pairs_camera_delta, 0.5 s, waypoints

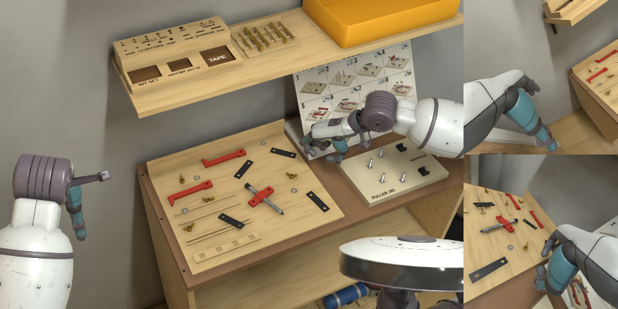R 262 10 1533, -4 68 73, -88 -37 30, 13, tips 24 35 133, 26 82 135, 9 54 93. L -340 114 1119, 2 70 72, 40 65 -64, 119, tips 22 14 152, 30 -130 154, 6 -130 154. Base. Camera 1195, -2 -69 -72

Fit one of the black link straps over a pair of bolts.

R: position x=-191 y=-22 z=+30 rotation rx=+0.1 ry=+2.6 rz=+2.1 grip=-1 thumb thumb_x=+0 thumb_y=+0 thumb_z=+0 index index_x=+0 index_y=+0 index_z=+0 middle middle_x=+0 middle_y=+0 middle_z=+0 | L: position x=+0 y=+0 z=+0 rotation rx=+0.1 ry=+0.1 rz=+0.0 | base forward=+0 left=+0 turn_left=+0.0
